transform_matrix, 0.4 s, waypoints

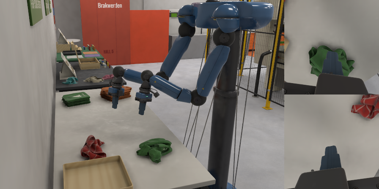R 609 -123 197, 16 8 -98, 89 41 18, 0. L 475 25 196, 19 8 -98, -89 -40 -20, 0. Base. Camera 911 1451 800, -28 -91 -31, -96 30 0
right matrix: -0.415 0.895 0.164 0.609 0.910 0.409 0.075 -0.123 0.000 0.181 -0.984 0.197; gripper: 0.000
left matrix: 0.413 -0.892 0.187 0.475 -0.911 -0.404 0.084 0.025 0.001 -0.205 -0.979 0.196; gripper: 0.000
base: 0.000 0.000 0.000

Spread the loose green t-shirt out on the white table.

right matrix: -0.416 0.895 0.165 0.608 0.910 0.408 0.077 -0.125 0.002 0.182 -0.983 0.197
left matrix: 0.413 -0.892 0.187 0.475 -0.911 -0.404 0.086 0.023 -0.001 -0.206 -0.979 0.196
base: 0.003 0.018 0.000
